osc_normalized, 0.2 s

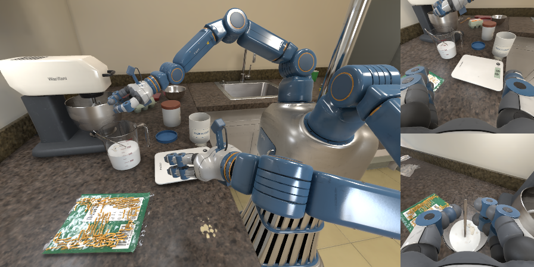R 730 89 1132, 76 55 -35, 58 -81 0, 18, tips 0 -21 116, 15 19 117, -15 19 117. L 478 296 1081, 50 -80 -34, -85 -53 0, 115, tips 0 72 116, 15 -70 117, -15 -71 117. Camera 489 649 1343, -3 -87 -50, -100 4 0

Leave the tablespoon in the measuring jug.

[-0.162, -0.119, 0.164, 0.000, 0.000, 0.000, 0.69, 0.000, 0.000, 0.000, 0.000, 0.000, 0.000, 0.000, 0.000, 0.000, 0.000, 0.000, 0.000, 0.000, 0.000, 0.000, -1.00, 0.000, 0.000, 0.000, 0.000, 0.000, 0.000, 0.000, 0.000, 0.000]
